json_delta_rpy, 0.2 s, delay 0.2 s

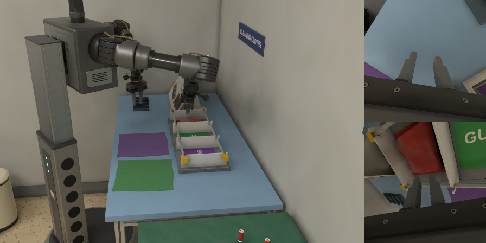R 512 -206 941, 26 42 -87, -58 -65 -49, 16. L 407 118 910, 0 0 -100, 100 0 0, 32. Base. Camera -606 -1540 1662, 57 71 -41, 78 -63 1

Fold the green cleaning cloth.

{"right": {"position": {"x": -14.5, "y": 7.1, "z": -6.7}, "rotation": {"roll": -5.4, "pitch": 4.7, "yaw": -5.5}}, "left": {"position": {"x": -13.0, "y": -26.5, "z": 0.7}, "rotation": {"roll": 0.0, "pitch": 0.1, "yaw": 6.2}}}
